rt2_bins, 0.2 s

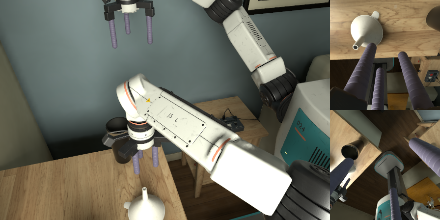R 543 -460 394, 0 0 -100, 0 -100 0, 116. L 578 -127 158, 0 0 -100, 18 -98 0, 50. Camera 639 335 740, -20 -75 -64, -97 26 0

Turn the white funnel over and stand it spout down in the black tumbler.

0 128 128 128 128 128 128 0 130 138 128 128 128 130 146
